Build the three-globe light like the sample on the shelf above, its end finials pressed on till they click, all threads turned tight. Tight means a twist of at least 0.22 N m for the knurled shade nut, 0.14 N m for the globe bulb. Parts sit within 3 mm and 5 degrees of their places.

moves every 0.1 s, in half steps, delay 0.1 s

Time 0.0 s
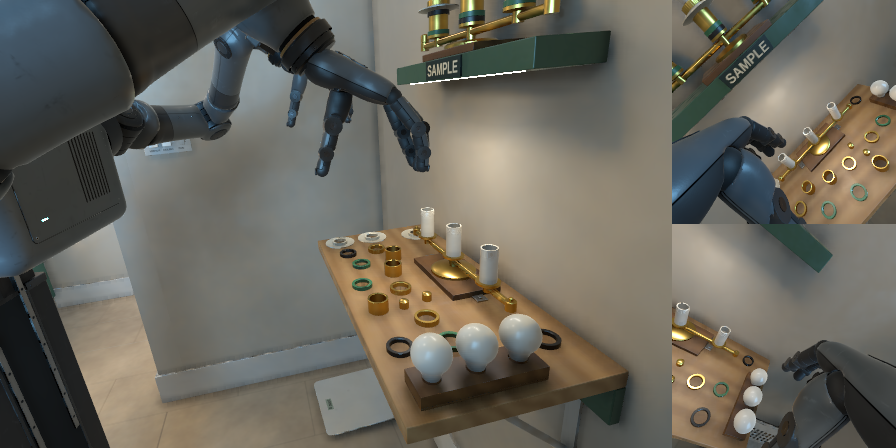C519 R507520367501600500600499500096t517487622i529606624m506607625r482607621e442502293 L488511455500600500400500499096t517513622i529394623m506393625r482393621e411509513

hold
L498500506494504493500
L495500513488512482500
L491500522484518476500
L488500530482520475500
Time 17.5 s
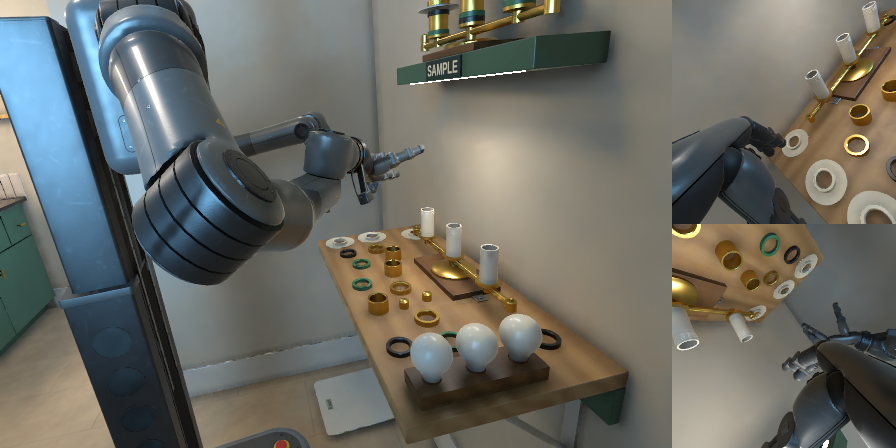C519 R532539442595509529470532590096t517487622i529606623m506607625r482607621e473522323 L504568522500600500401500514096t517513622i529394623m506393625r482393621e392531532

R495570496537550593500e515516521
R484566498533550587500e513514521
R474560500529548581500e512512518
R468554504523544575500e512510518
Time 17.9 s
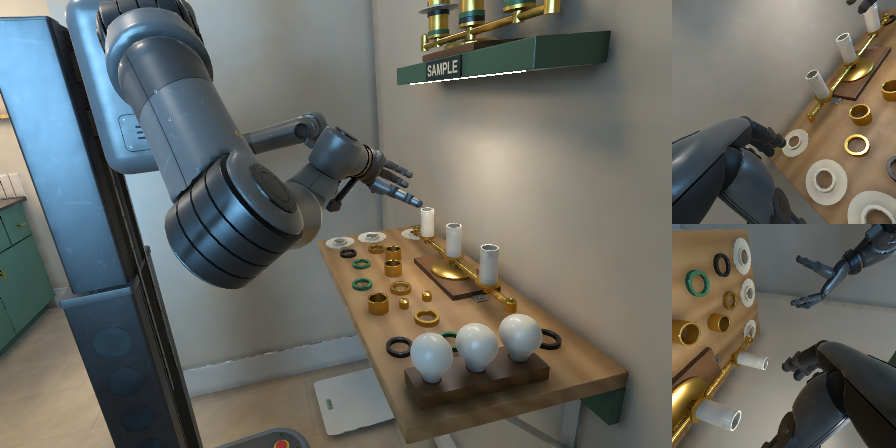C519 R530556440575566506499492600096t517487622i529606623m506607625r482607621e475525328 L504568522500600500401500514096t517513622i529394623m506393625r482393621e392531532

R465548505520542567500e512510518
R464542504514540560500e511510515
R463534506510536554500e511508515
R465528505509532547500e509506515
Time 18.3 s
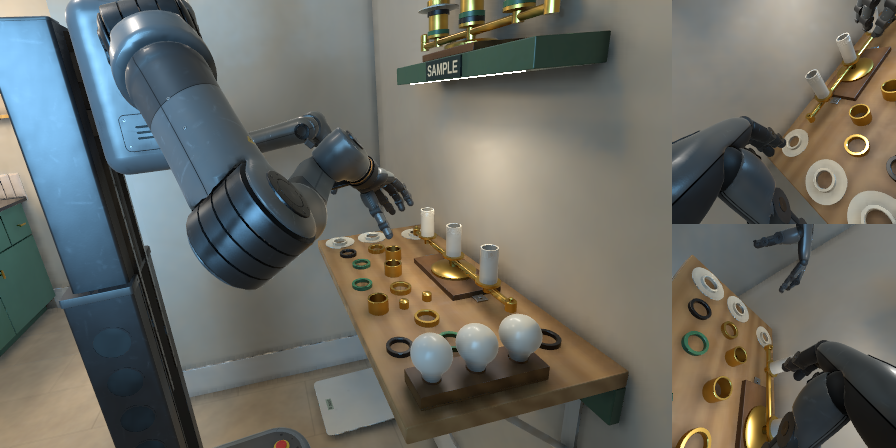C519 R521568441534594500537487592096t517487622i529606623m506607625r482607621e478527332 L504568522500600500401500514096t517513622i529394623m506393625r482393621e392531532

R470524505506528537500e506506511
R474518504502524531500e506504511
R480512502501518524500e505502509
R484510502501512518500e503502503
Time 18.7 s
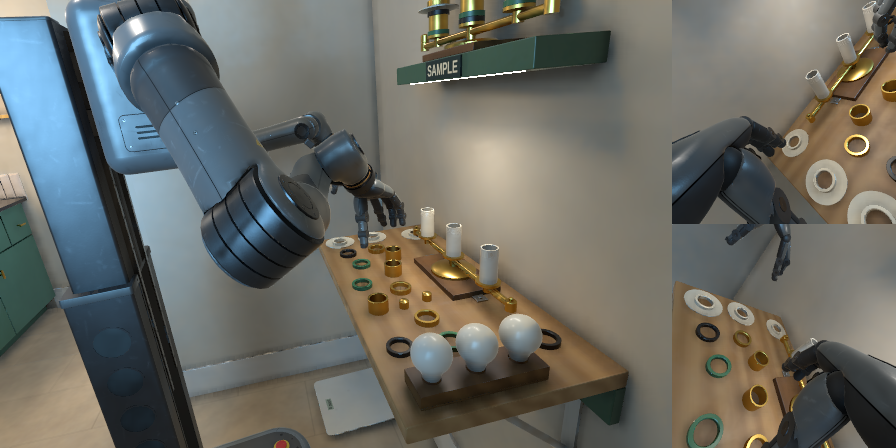C519 R514573442507600499557497582096t517487622i529606623m506607625r482607621e479528334 L504568522500600500401500514096t517513622i529394623m506393625r482393621e392531532

R488506502502508512500e501502503
hold
hold
hold
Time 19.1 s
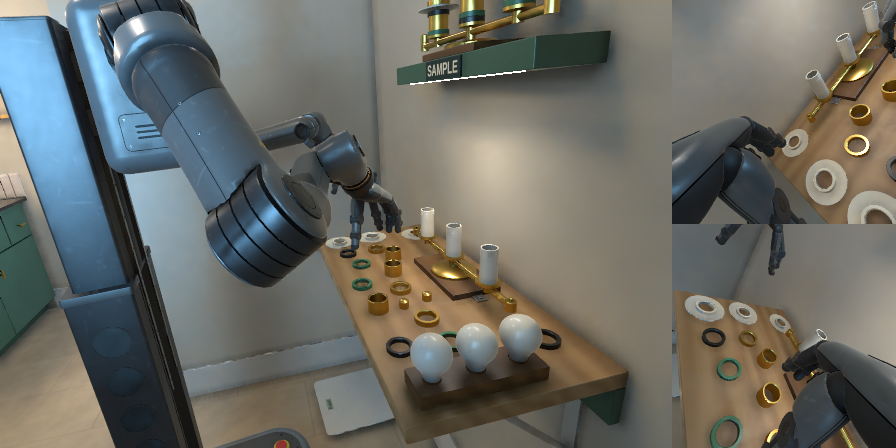C519 R511574442500600500561500579096t517487622i529606623m506607625r482607621e479529334 L504568522500600500401500514096t517513622i529394623m506393625r482393621e392531532

Rm500497500
Rm500480498r501487502
Rm500453484r503461495
Ri500499500m500444461r505439469
Rm500459455r504448451
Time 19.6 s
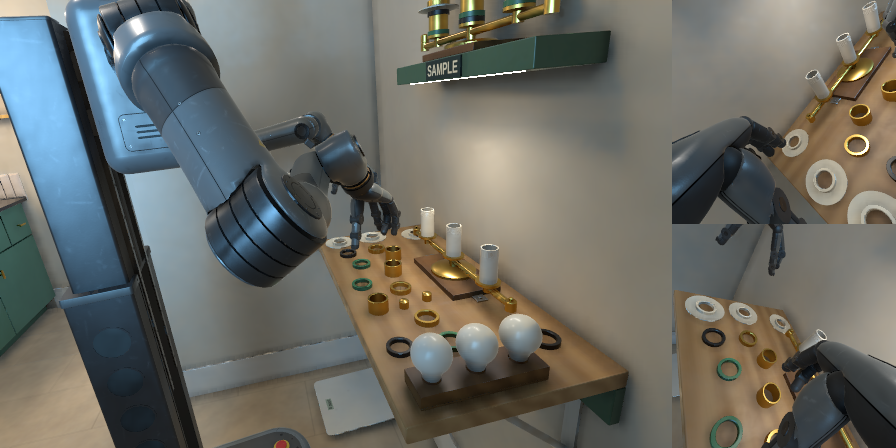C519 R511574442500600500561500579080t517487622i529606624m506561609r486567615e479529334 L504568522500600500401500514096t517513622i529394623m506393625r482393621e392531532

Rm500482466r502473456
Rm500496485
Rr500499492
Rr500500494
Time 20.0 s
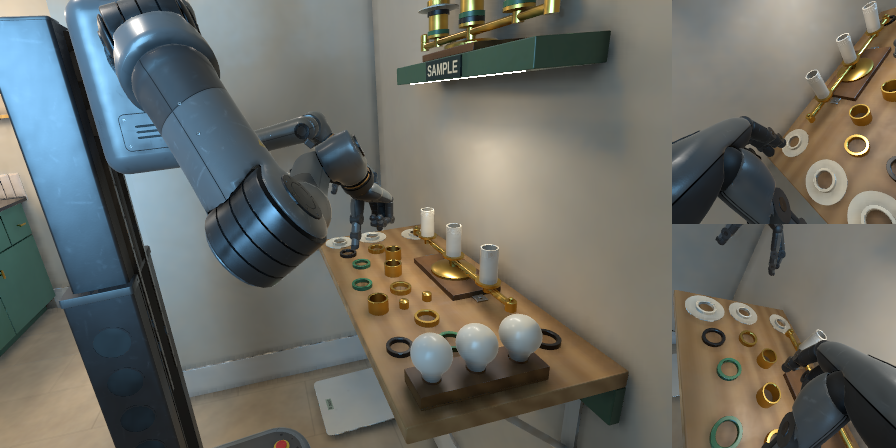C519 R511574442500600500561500579071t517487622i529605624m506544576r487540572e479529334 L504568522500600500401500514096t517513622i529394623m506393625r482393621e392531532

Lm500503500
Lm500519498r501513502
Lm500547484r504545493
Li500501500m500557461r505561469
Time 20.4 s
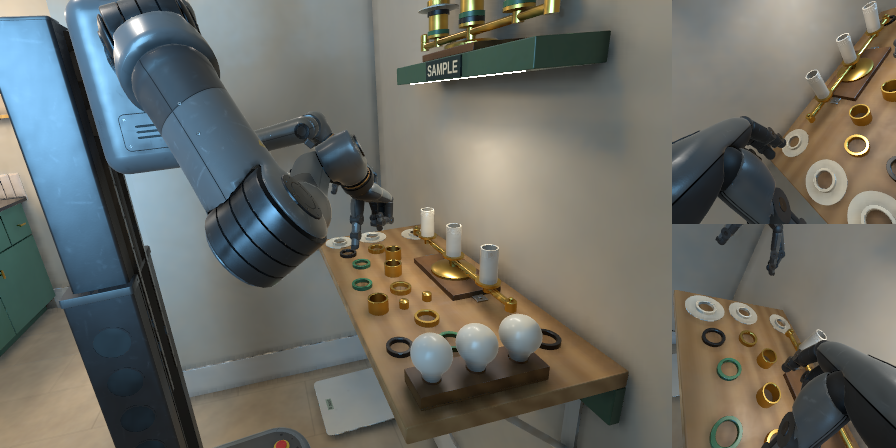C519 R511574442500600500561500579071t517487622i529605624m506544575r487540567e479529334 L504568522500600500401500514092t517513622i529394623m506415622r484410622e392531532

Lm500542455r503550451
Lm500518466r501524454
hold
Lm500500495
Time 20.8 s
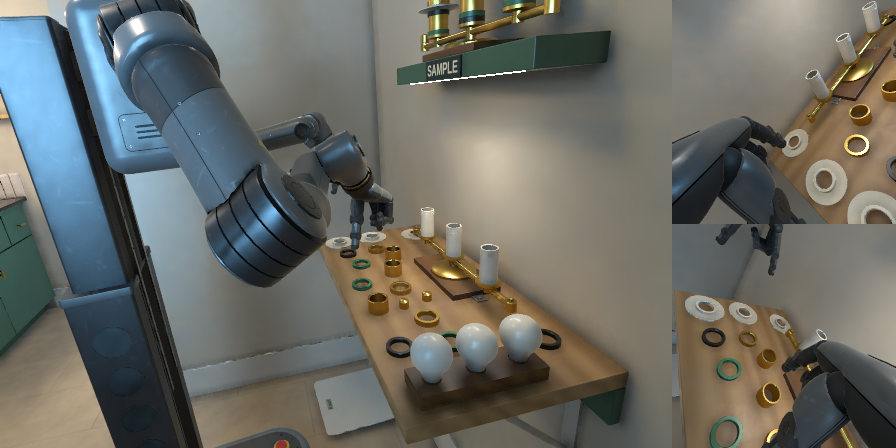C519 R511574442500600500561500579071t517487622i529605624m506544575r487540567e479529334 L504568522500600500401500514071t517513622i529395624m506456576r487460570e392531532

Rt500501500i500497501 L501500498t500499500i500503501r500500497
R498506499503508503500t500506502i499488502 L501504487495502502500t500494502i499512502
R496516498510522508500t500512502i499485501 L502508470490504504500t500488502i499515501
R491526496513528510500t500514502 L502516449487506505500t500486502r500500499
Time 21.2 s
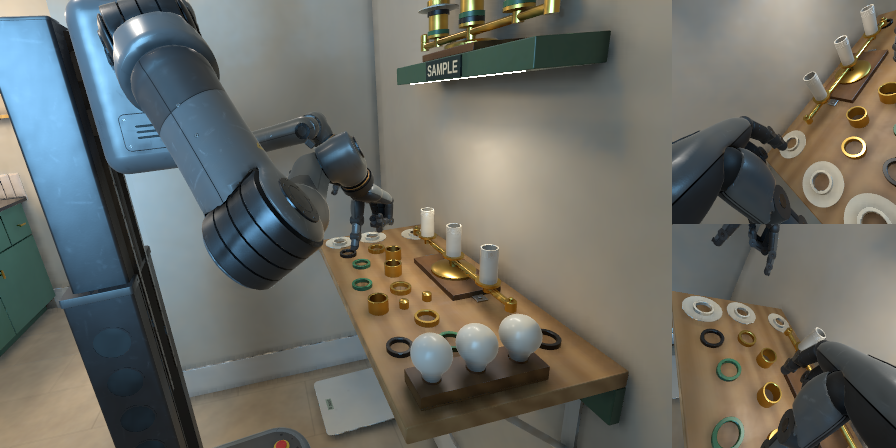C519 R511575442497600504567499574060t517493624i528594625m506544575r487540567e476531334 L504569519499600496401499515060t517507624i528406625m506456575r487460567e393531532

R486532492515530511500t500511500i500496500 L500528433485506505500t500489500i500504500
R485536489515530511500t500506501i500493501m500500499 L501536425485506505500t500494501i500507501
R485540489514530512500t500497499i500499499 L501540420485506505500t500503499i500501499
R485544494514530512500t500500499i500500499 L502544418485506505500t500500499i500500499
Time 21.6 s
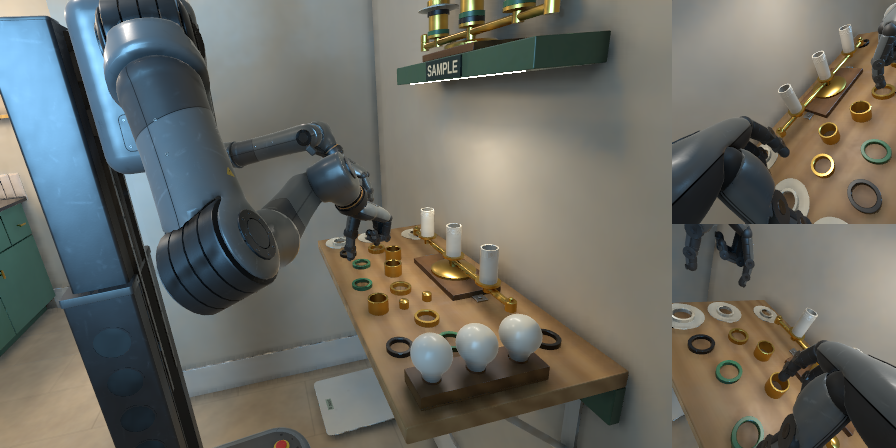C519 R508582441491599515581498559046t517503624i527587626m506544575r487540567e467535333 L504575505495599487402498520046t517497624i527413626m506456575r487460567e395534529

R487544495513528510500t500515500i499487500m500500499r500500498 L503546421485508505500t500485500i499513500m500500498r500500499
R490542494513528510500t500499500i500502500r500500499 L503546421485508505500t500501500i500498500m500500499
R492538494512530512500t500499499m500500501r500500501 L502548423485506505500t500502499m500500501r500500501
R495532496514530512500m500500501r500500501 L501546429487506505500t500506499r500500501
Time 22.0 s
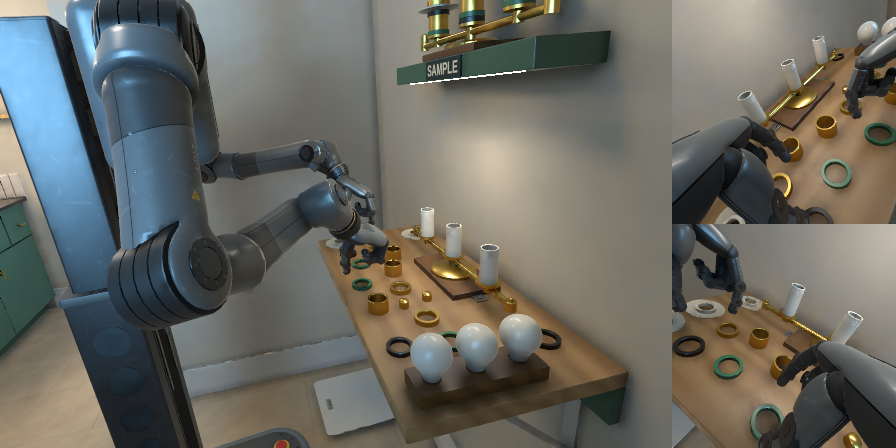C519 R505593440487595529593501537043t517505624i527586625m506544574r487540566e451541335 L504587485489596474403496526044t517495624i527414625m506456574r487460566e399541521

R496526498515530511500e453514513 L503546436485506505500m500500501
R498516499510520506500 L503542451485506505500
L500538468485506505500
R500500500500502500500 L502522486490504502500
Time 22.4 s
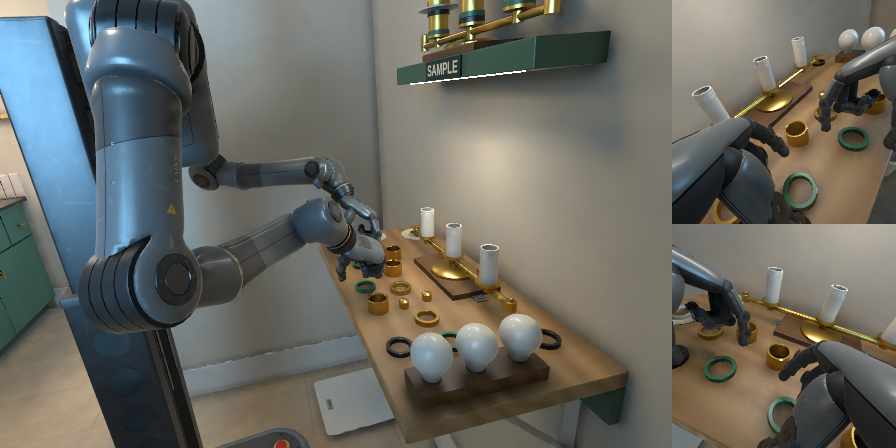C519 R505596440487591538597504523047t517503623i527589625m506544575r487540567e444542337 L505596473484592465405495531047t517497623i527411625m506456575r487460567e403544517

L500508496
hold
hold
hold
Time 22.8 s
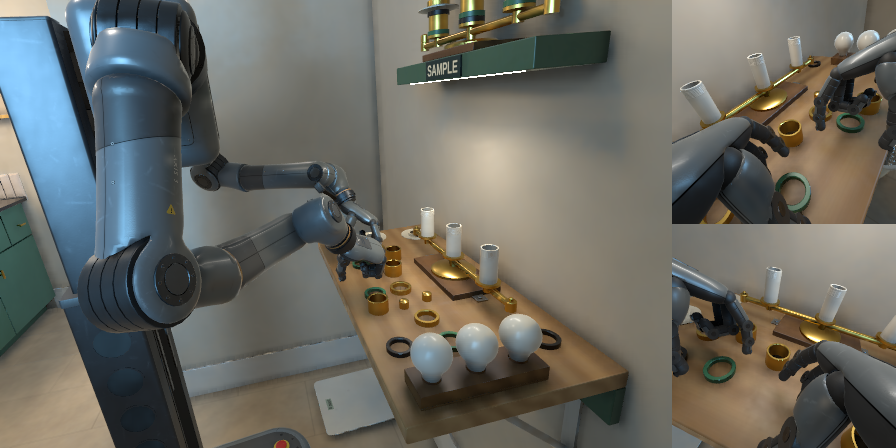C519 R505596440487592538597504522047t517503623i527589624m506544575r487540567e444543337 L505597472483592463405496532047t517497623i527411625m506456575r487460567e404544517

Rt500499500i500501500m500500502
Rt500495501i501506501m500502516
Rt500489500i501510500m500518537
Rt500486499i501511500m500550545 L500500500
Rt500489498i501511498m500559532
